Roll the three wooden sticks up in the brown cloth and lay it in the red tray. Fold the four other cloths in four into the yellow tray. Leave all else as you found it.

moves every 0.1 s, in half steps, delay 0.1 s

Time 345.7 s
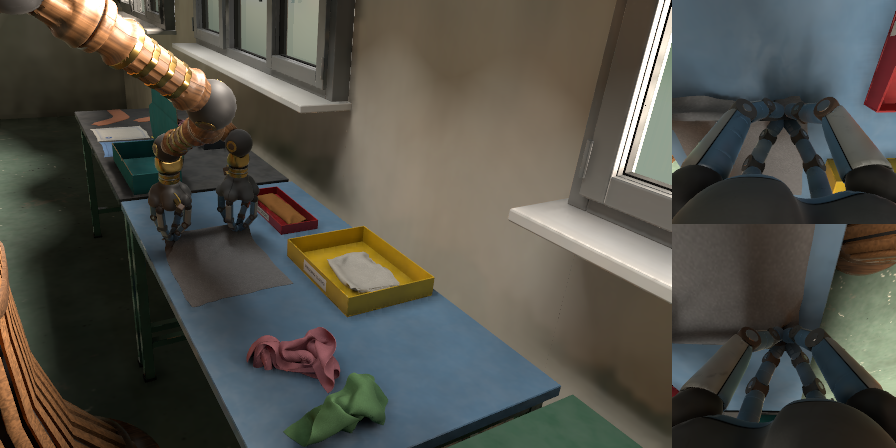C524 R386687641495599509404493526008t500487681i509499679m500515679r489503680e435568554 L432688666496599509529493595007t500515676i514501677m499487676r488499675e353558683

R479500530 L481500531
R481500531e460496532 L481500533
R482502529500500500500e460494532 L481500531
R484504525498500498500 L484504525498500500500
R486506519497500497500 L488506518497500497500
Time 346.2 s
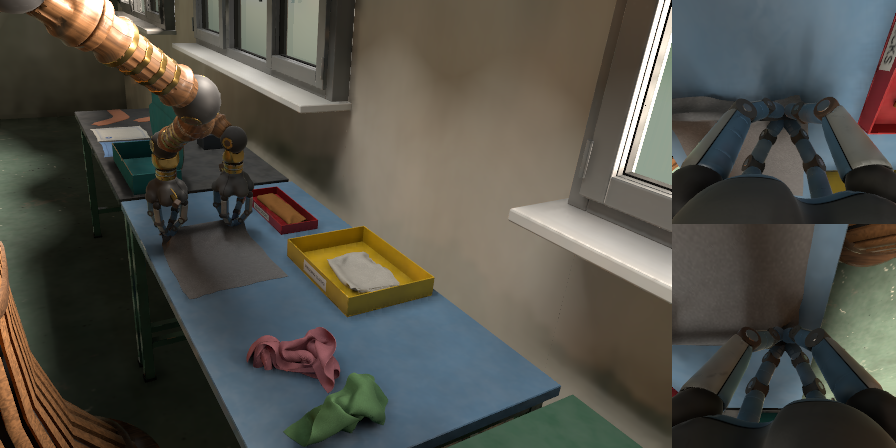C524 R381688650495600509404493526008t500487681i509499679m500515679r489503680e425567562 L427688675495599509529493595007t500515676i514501677m499487676r488499675e347556685

R489506514 L493504515497498497500
R493506505498500498500 L494504509
R498502500
hold
hold
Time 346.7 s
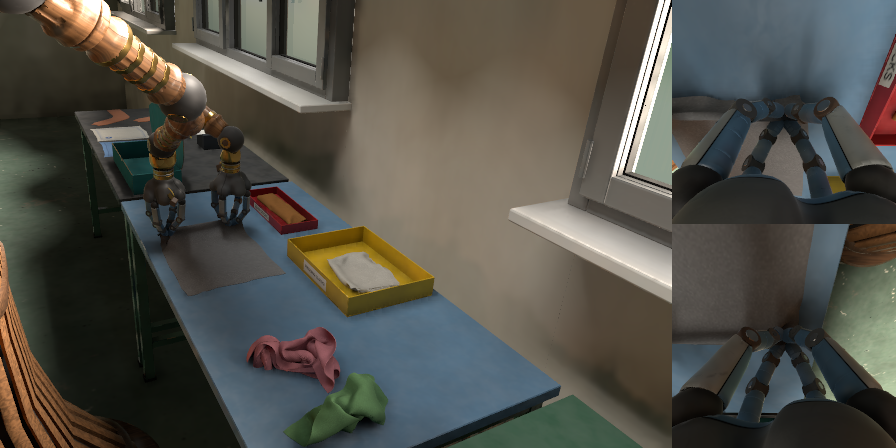C524 R379690654497600506404496526008t500487681i509499679m500515679r489503680e418567567 L425690679497600506528495596007t500515676i514501677m499487676r488499675e344557686

hold
hold
hold
L499498496
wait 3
R498496498t500509494i491501494m500490494r512497493 L498494498498500500500t500499499i495499497m501503498r503501498
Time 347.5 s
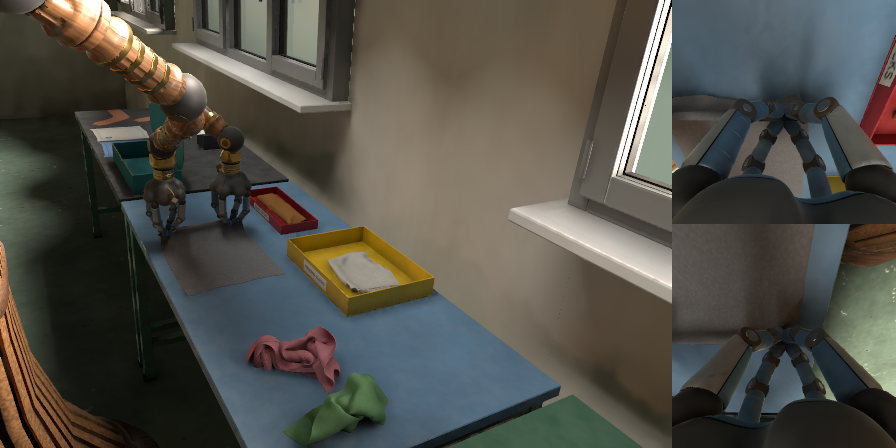C524 R379690654497600506404496526008t500487681i509499679m500515679r489503680e418567567 L425690679497600506528495596007t500515676i514501677m499487676r488499675e344558686

R498494498t500496498i506501498m500503498r497497497 Lt500508501i507499500m501492501r492501501
R498494498498500500500t500480499i521501502m500518500r477497501 L500494498t500520502i520499502m501479503r478501503
R498494498t500475500i525501502m500524501r471497501 L500494498498502498500t500521502i525499503m500474503r473500504
R499494496t500480499i526500501m500522501r475499500 L498494498t500516501m500480502
R499494496t500490499i515500499m500512500r488500499 L498494498
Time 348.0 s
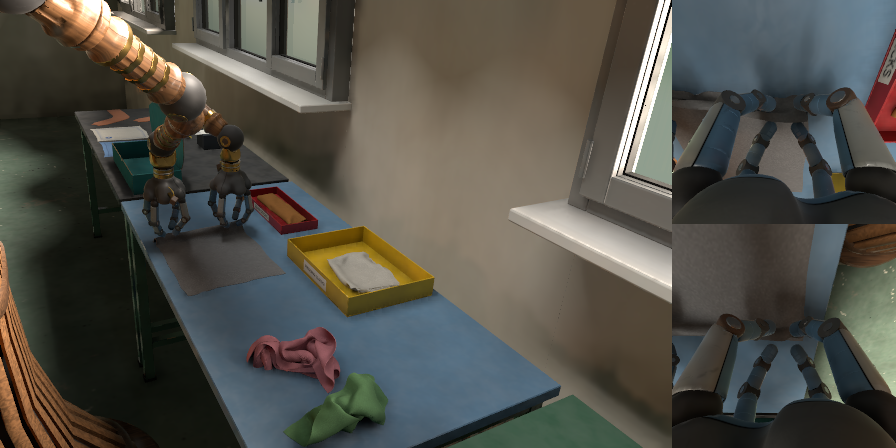C524 R379689654497600505404496527046t500466679i529500679m500532679r467500680e417567567 L425689679498600505529496596048t500535678i533500678m500467678r467500678e343557686

R500494498498500498500i508500500 L498494498i504500500
R500494498m500501500 L498494500498498500500
L498494500
R497494497 L500494498
R498494498498500500500 L500492498
